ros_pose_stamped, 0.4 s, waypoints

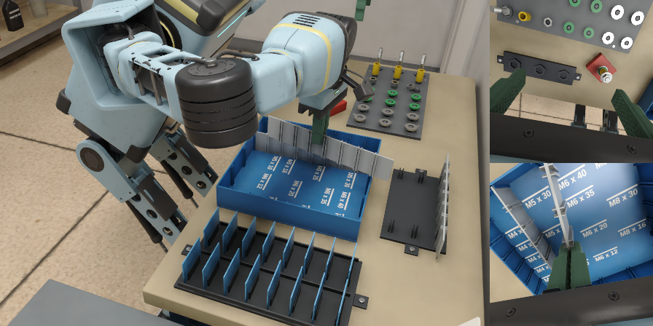R 416 -157 120, 0 0 -100, -25 -97 0, 2. L 419 260 245, -1 0 -100, 0 -100 0, 110. Base. Camera 542 -930 631, -27 75 -60, 94 34 0
right_pose: {position: {x: 0.4161, y: -0.1573, z: 0.1200}, orientation: {x: 0.992, y: -0.127, z: 0.000, w: 0.002}}
right_gripper: {position: 0.0022}
left_pose: {position: {x: 0.4195, y: 0.2603, z: 0.2451}, orientation: {x: -1.000, y: -0.001, z: 0.003, w: 0.001}}
left_gripper: {position: 0.1100}
base: {forward: 0.0000, left: 0.0000, turn_left: 0.000}

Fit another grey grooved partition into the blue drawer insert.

right_pose: {position: {x: 0.3752, y: -0.1597, z: 0.1080}, orientation: {x: 1.000, y: -0.006, z: 0.000, w: -0.002}}
right_gripper: {position: 0.0002}
left_pose: {position: {x: 0.4195, y: 0.2604, z: 0.2451}, orientation: {x: -1.000, y: -0.001, z: 0.003, w: 0.001}}
base: {forward: 0.0000, left: 0.0001, turn_left: 0.000}
